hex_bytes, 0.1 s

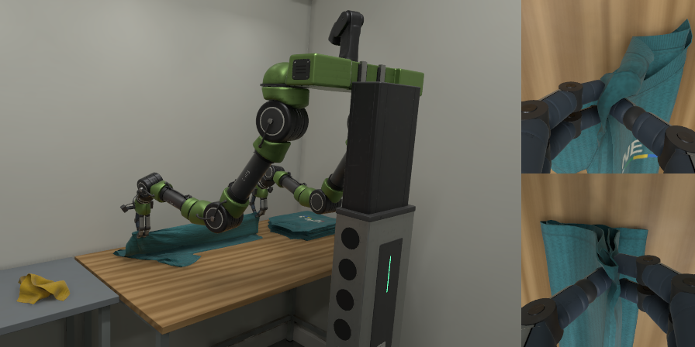R 7 527 2054, -10 99 9, 75 13 -65, 0, tips 0 -4 146, 12 12 146, -12 12 146. L -443 527 1644, -7 99 11, -57 -13 81, 0, tips 0 7 145, 12 -10 147, -12 -10 146. Base. Camera 1449, 1 16 99, 100 -5 0

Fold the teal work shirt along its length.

7F685D843800800800FFF8008008008008008008008008007F67A683E800800800FFF800800800800800800800800800800800800
